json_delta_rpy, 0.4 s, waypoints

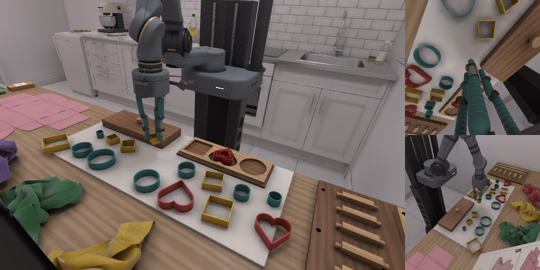R 449 27 87, 1 1 -100, -18 -98 -1, 32. Camera 901 440 437, -76 -41 -50, -49 87 4

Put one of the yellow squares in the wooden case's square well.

{"arm": {"position": {"x": -76.7, "y": 86.0, "z": 0.0}, "rotation": {"roll": -0.4, "pitch": 0.2, "yaw": 18.7}, "grip": 0.21}}
